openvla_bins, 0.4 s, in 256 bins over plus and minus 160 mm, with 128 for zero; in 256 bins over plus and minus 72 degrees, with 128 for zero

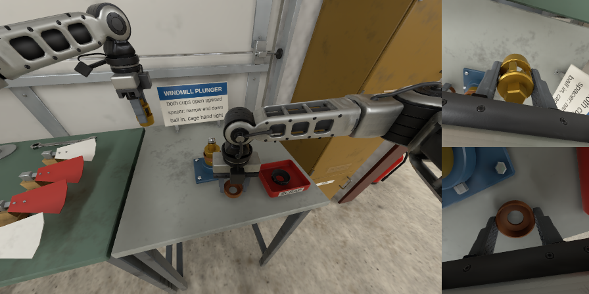R 36 118 428, 0 76 65, 100 -2 3, 54. L -230 -97 440, 1 76 65, -23 -63 74, 43. Base. Head -2 40. Camera 395, 0 -76 -65

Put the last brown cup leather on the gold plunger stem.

126 79 91 128 128 128 119 128 128 128 128 128 128 79 128 128 128 128 128
